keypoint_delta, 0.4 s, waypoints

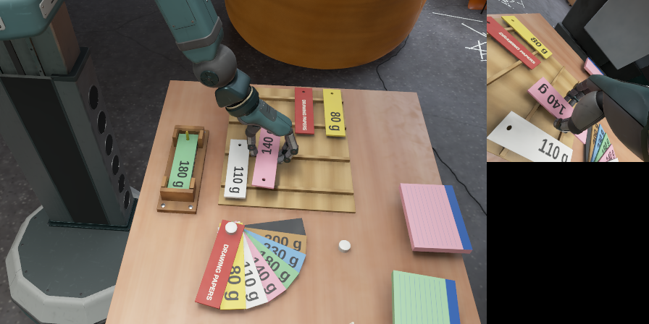R 57 695 617, -6 100 -5, 99 5 -14, 39, tips 15 20 124, 21 73 125, 4 74 125. Base. Camera 1583, 1 76 65, 100 -1 0

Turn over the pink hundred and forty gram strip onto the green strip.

R466473452508470616454494579t501517497i500488498m500494499 B500500500
